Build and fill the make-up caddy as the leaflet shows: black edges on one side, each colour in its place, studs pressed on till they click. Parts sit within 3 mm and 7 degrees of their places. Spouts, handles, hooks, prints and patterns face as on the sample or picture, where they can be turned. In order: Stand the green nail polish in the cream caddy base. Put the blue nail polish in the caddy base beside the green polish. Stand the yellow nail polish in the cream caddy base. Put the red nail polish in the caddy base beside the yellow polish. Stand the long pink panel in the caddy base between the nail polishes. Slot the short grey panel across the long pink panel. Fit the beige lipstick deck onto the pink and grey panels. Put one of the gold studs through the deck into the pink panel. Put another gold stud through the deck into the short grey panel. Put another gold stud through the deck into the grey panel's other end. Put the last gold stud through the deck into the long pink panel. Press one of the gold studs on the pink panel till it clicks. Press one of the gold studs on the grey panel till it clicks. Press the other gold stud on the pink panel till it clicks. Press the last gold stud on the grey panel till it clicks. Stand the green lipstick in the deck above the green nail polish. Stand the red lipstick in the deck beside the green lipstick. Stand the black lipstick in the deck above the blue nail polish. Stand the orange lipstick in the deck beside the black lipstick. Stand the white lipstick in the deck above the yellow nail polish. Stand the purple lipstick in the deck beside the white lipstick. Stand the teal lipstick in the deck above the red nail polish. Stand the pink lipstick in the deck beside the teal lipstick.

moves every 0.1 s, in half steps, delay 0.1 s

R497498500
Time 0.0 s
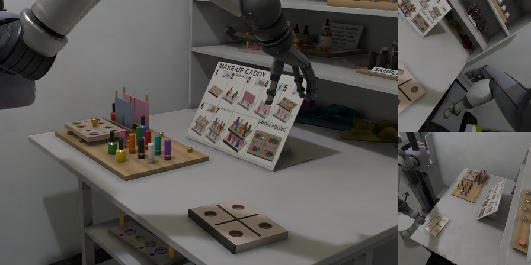C517 R543558500500600500580500560080t513490603i518589604m503590605r489590602e460491510

R498500503
R499508509500498500500
R500520520503494500500
R502536536506490499500
R502554553510488500500e517518490
R501570572513484499500e519524487
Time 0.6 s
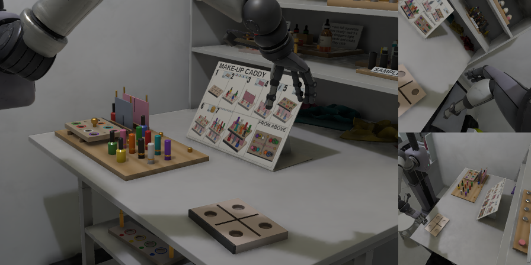C517 R543564505500600503577498564080t513490603i518589604m503590605r489590602e462493509

R498582589516480499500e523530485
R493590606517478497500e526536484
R486592620520478497500e528540481
R478592634522476496500e528544481
R470586646526478494500e530550475
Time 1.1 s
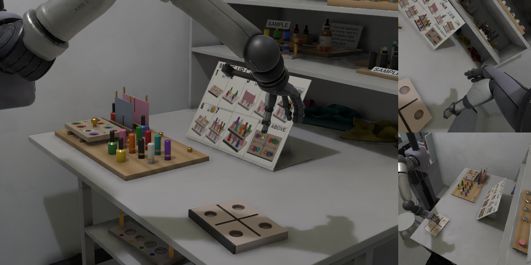C517 R542582526500599515567489573080t513490603i518589604m503590605r489590602e467500506

R461578654527478493500e530554472
R456562658529480491500e528556468
R453546656528484488500e524558466
R450528649526488487500e522562462
R449516633523492485500e516564453
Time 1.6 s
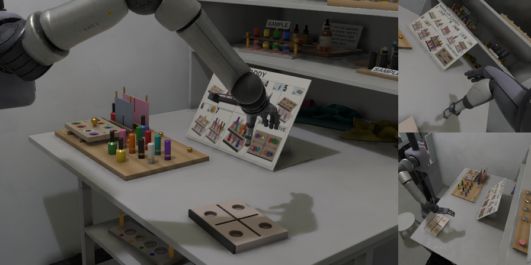C517 R534595558503594533556471578080t513490603i518589604m503590605r489590602e473511501

R449506613516496484500e511566444
R447502585505500486500e505568437
R439500555493500493500e497568429
R430500526482496497500e488570423
R418496501474488501500e479566419
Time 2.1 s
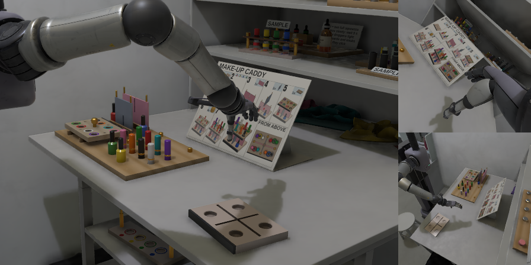C517 R524597575509593535552465578080t513490603i518589604m503590605r489590602e474525488

R407490478469478505500e472562421
R397482461467466506500e466554424
R394472449467458506500e460550425
R395466440470452504500e455542429
R402460435473448503500e455532436
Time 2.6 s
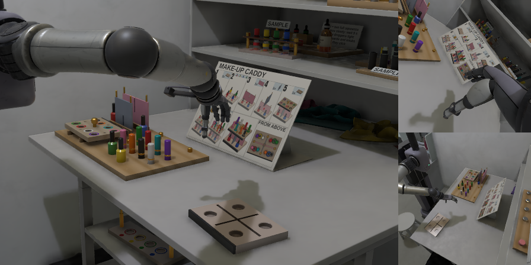C517 R504593566501599515535485592080t513490603i518589604m503590605r489590602e467536473

R412460435477448501500e457524443
R422460437481450499500
R433466442485456497500
R446470452490462497500
R458478463491470499500
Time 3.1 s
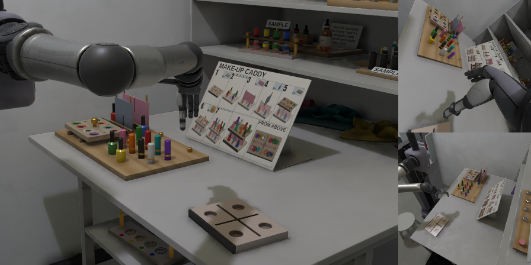C517 R489586553500600503503497600080t513490603i518589604m503590605r489590602e458540463

R471484475493480500500
hold
hold
R497498500500498500500
hold
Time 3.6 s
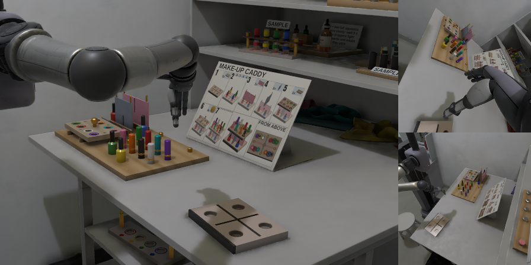C517 R485584550500600500494500600080t513490603i518589604m503590605r489590602e456541461

hold
hold
B501502502
B503509512
B505520528
B508531543
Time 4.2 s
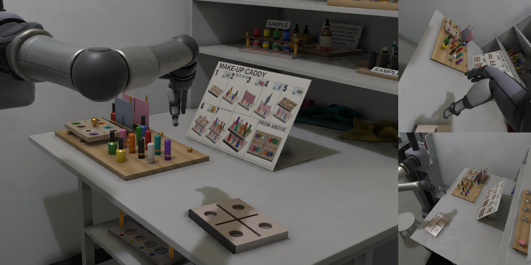C517 R484584557500600501490499599080t513490603i518589604m503590605r489590602e458541468

B510540555
B511546564
B512549568
B512549568
B511546563
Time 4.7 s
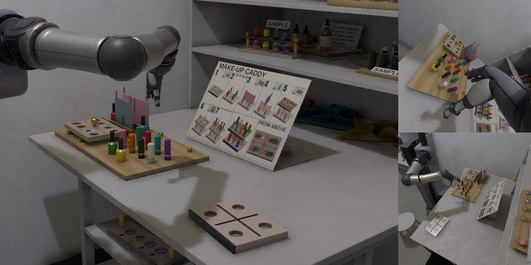C517 R466584602500600500469500595080t513490603i518589604m503590605r489590602e460541504

B509540555
B507531543
B505520529
B503508513
hold
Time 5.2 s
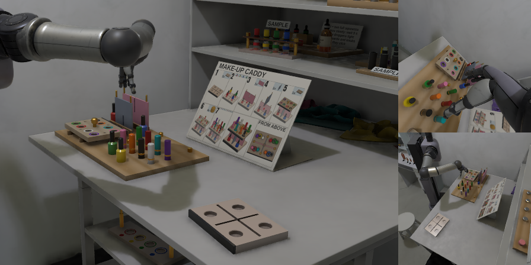C517 R445584633500600500454500589080t513490603i518589604m503590605r489590602e455541540

hold
hold
hold
hold
hold
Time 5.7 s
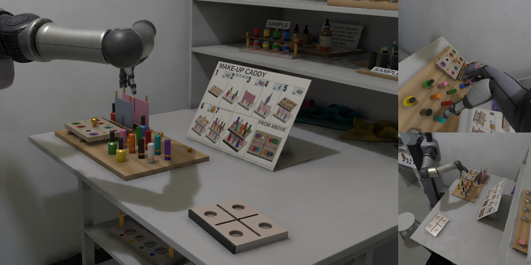C517 R446584632500600500454500589080t513490603i518589604m503590605r489590602e456541539

hold
E499500
E485501
E459501
E425503
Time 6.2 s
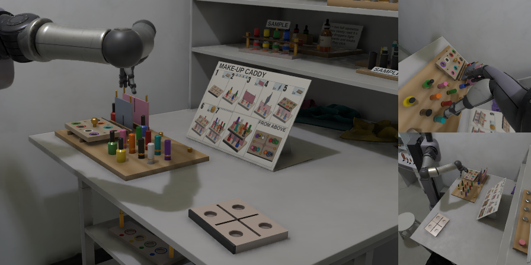C517 R446584632500600500454500589080t513490603i518589604m503590605r489590602e456541539

E394504
E372505
E365505
E371504
E392504
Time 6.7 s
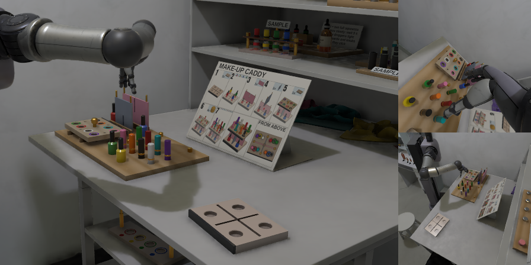C517 R446584632500600500454500589080t513490603i518589604m503590605r489590602e456541539

E424503
hold
hold
hold
hold
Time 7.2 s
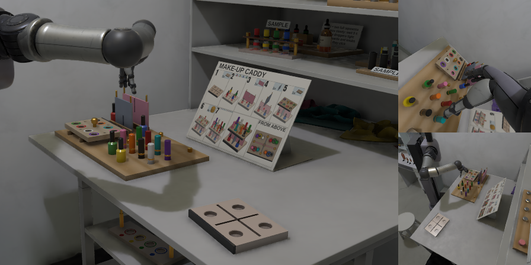C517 R446584632500600500454500589080t513490603i518589604m503590605r489590602e456541539

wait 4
Rr500495501
Ri501500500m501500500r500472498
Ri502500500m502500500r501448478
Rr502452460
Rr501472457
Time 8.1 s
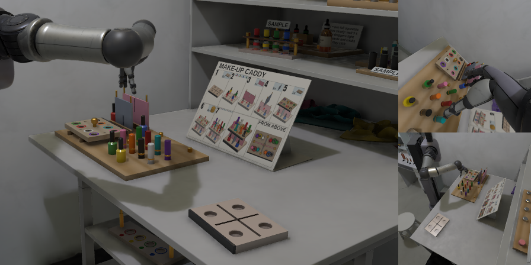C517 R446584632500600500454500589080t513490603i519589604m505590605r491550593e456541539

Rr500492475
Rr501498492
Rr501500495
R494508502500496500500t500507501i500490501m500492500
R484524503500490500500t500512501i500485501m500488500r500501497
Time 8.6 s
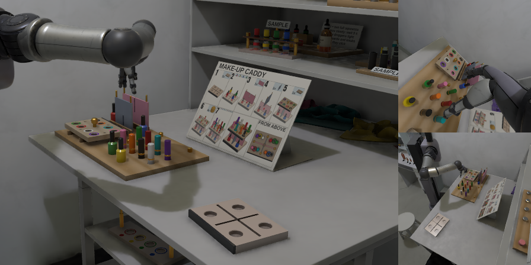C517 R446584632500600500454500589080t513489603i520589604m505590605r492533557e456541539

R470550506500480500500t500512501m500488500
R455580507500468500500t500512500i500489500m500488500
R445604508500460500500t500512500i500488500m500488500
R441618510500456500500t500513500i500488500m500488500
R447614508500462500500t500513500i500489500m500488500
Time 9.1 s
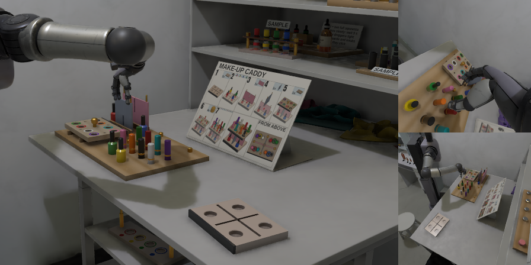C517 R439598634500600500438500579049t513508605i520568606m505570605r492534556e458540546

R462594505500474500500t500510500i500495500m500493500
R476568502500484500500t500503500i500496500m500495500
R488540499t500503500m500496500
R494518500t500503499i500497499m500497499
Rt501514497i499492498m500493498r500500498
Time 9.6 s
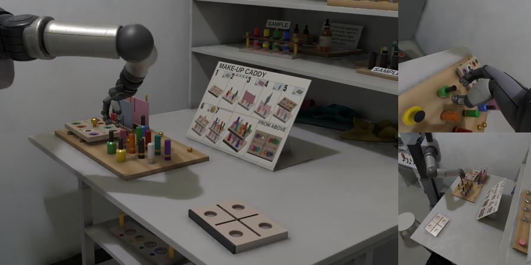C517 R433614634500600500427500568028t513518605i520559605m505560605r492534556e461540554

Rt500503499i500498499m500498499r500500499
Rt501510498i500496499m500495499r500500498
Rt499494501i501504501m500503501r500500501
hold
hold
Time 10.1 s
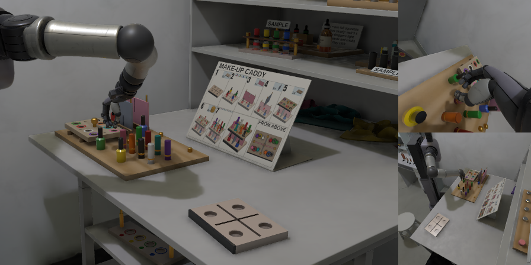C517 R433614634500600500427500568021t513524604i520557605m505557605r492534555e461540554

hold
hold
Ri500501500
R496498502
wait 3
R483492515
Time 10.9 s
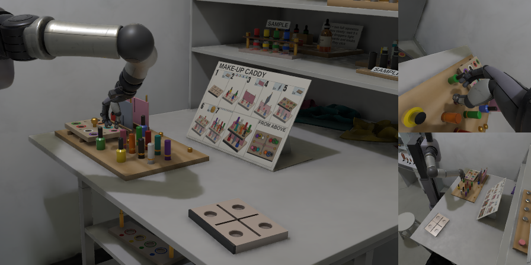C517 R433614635500600500427500568026t512520604i520559605m505559605r492534555e461540554

R466486530
R447482549
R436486558
R445498548e506494565
R464512532
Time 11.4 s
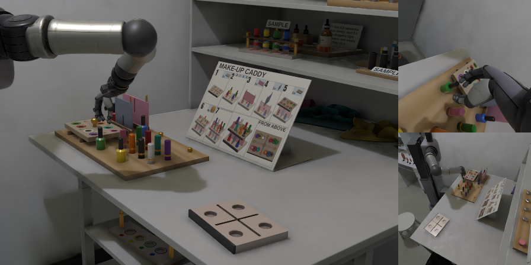C517 R424612643500600500427500568026t512520604i520559605m505559605r492534555e462538565

R481516515
hold
hold
hold
hold
R496516502
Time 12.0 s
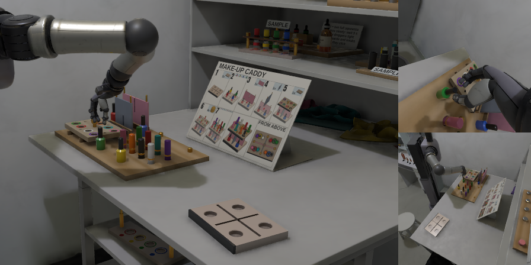C517 R422614645500600500427500568026t512520604i520559605m505559605r492534555e462538568

R496530502t500502500i500498500m500498500
R496542502t501503500i500499500m500499500
R498542500t500502500i500498500m500497500
R498530500t500503500i500496500m500496500
R498518500t500503500m500496500
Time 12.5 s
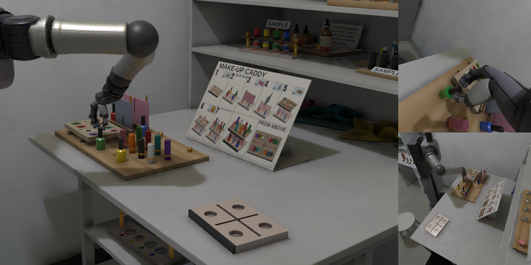C517 R421620645500600500427500568022t513522604i520557605m505557605r492534555e462540571

R498508500500502498500i500496500m500496500
Rt500503500i500496500m500496500
Ri500496500m500496500
R498500500500500500500t500503500i500496500m500496500
Ri500496500m500495500
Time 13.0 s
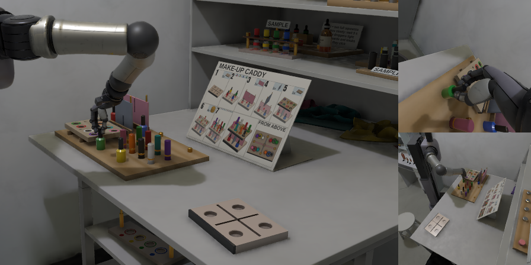C517 R421622645500600500427500568012t513526604i520551605m505551605r492534555e462540572

Rt500501500i500496500m500497500
Rt500498500i500495500m500501500
Rt500501500i500499500m500499499
Rt500506499i499499499m500497499r500500499
R498498502t501510497i499498498m500495498r500500497
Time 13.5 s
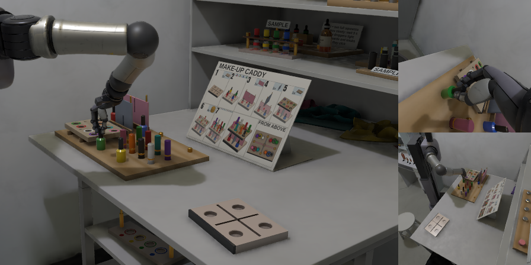C517 R421622645500600500427500568010t513525604i520547606m505549605r492534555e462540571

R498486502t501508498i499498499m500496499
R498466500i499497499
R504438496500502500500m500496498r500500498
R513408487500508500500r500500498
R530398472500516500500r500500498
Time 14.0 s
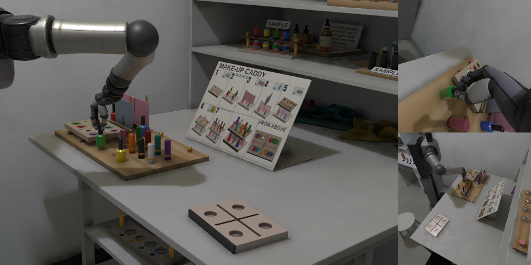C517 R422616645500600500427500569008t513527604i520548605m505548605r492534552e462538567

R551408451500528500500
R571430435500538500500t500508498m499495498r500500498
R585454424500544500500t500509497i499496498
R592470418500548500500t500510497i499495498r500501498
R594480416500548500500m500495498r500501498
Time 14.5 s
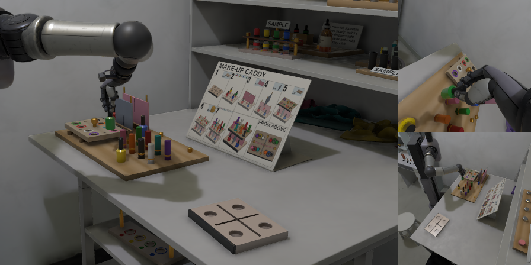C517 R435601634500600500445500583008t513528604i519548605m505548605r492534549e457541541

R596484416500550500500e433548389
R594486416498550500500r500501499e431542401
R594490414498550500500
R594490414498550500500
R592492414498550498500t499508498i500496499r500501499
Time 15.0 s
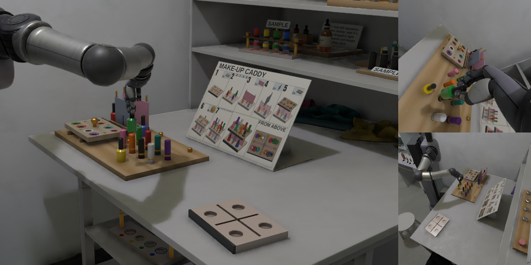C517 R454598616500600501476499597008t513528604i520548605m505548605r492536547e443551521

R590494414498550498500t499506498i500497499m500496498
R586496414500550500500
R586498414500550500500
R584500413500550500500r500500501
R584500413498550500500
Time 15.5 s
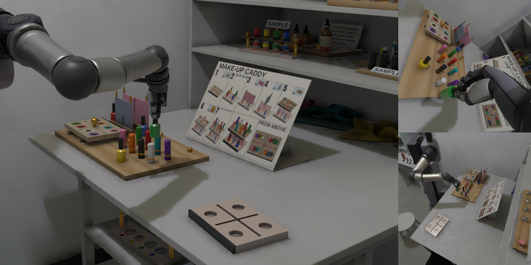C517 R472597599500600501511499599008t513527604i520547605m505548605r492537546e432554512

R584500413498550500500
R582502413498550500500e471510484
R580504413500550498500
R578506413500550498500
R576508413500552498500
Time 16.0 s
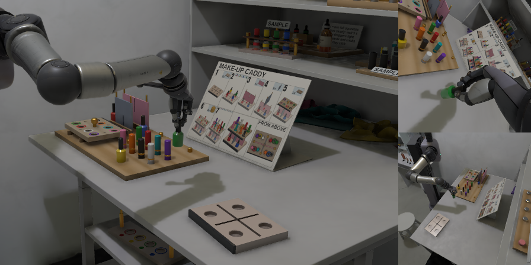C517 R488598582500600500542500591008t513527604i520547605m505548605r492537547e427555509

R574510413498552500500
R572512413498550500500t500508498m500495498r500500499
R572512413500550500500e500500500
R570514413500550500500t500509498e502504502
R570514413500550498500t500510497e508502505
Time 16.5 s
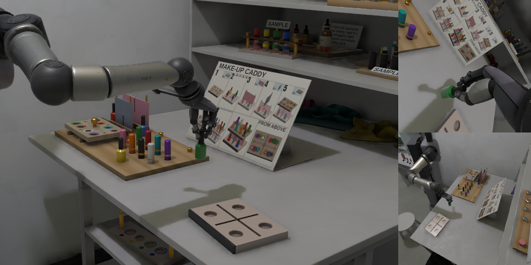C517 R505600563500600500573500568008t513527604i520548605m506548605r492537547e425555508

R568516412498550498500m499494497e512502507
R568518412498550500500i499496499e515498509
R566520412498550500500e523500514
R562524412500550500500
R560526412500550498500
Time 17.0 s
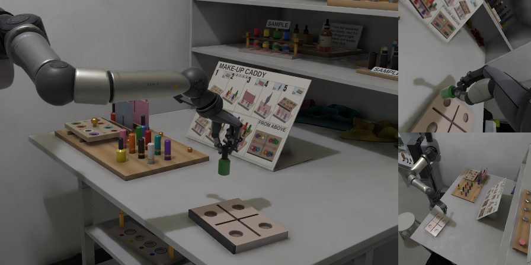C517 R519604544500600500592500538007t513528604i520548605m505548605r492537547e428555510

R558526412500550498500
R558526412498550498500
R558528412498550500500
R558532414498550500500e547498539
R554536417498548500500e555504548
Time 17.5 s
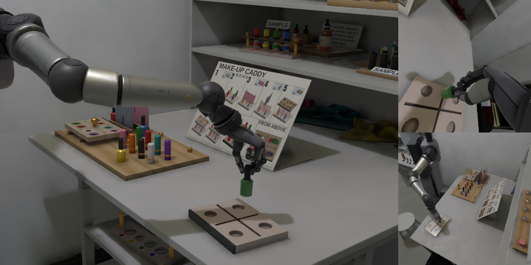C517 R531610526500600501600500504007t513528604i520547605m505548605r492537547e435555515

R545538433498538498500
R529536454498526498500
R516530475
hold
R500508498500504500500
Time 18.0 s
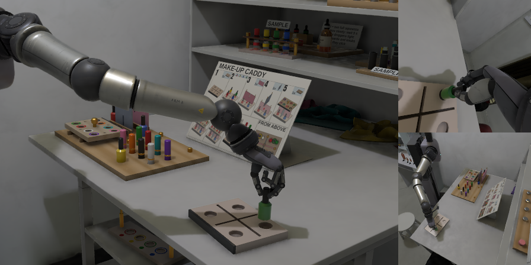C517 R538618515500600500599500483007t513528604i520547605m505548605r492537547e442556522

R500502500500502500500
R498500502
hold
hold
hold
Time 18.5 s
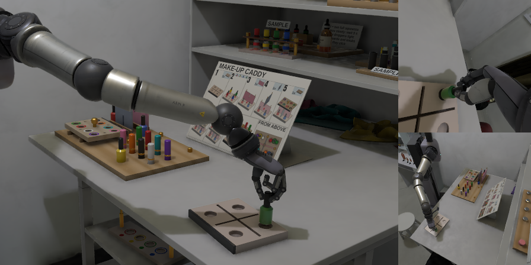C517 R538619514500600500598500482007t513528604i520547605m505548605r492537547e443556523

hold
hold
R496496504
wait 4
R498500502
R498506504498500498500
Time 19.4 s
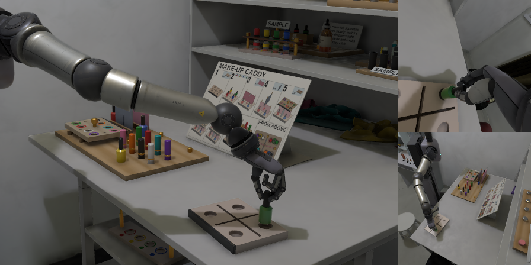C517 R538619515500600500598500482007t513528604i520547605m505548605r492537547e443556523

R498510504498500496500
R498512506498500496500
R498512504
R498512502
R498512502
